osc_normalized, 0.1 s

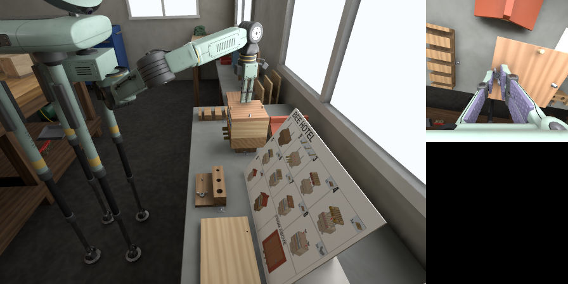R 770 -73 207, -1 1 -100, 20 -98 -1, 13. Base. Camera 598 -927 568, 3 83 -56, 100 -5 -2

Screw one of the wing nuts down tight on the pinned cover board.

[0.000, 0.000, 0.000, 0.000, 0.000, 0.000, 0.47, 0.000, 0.000, 0.000]
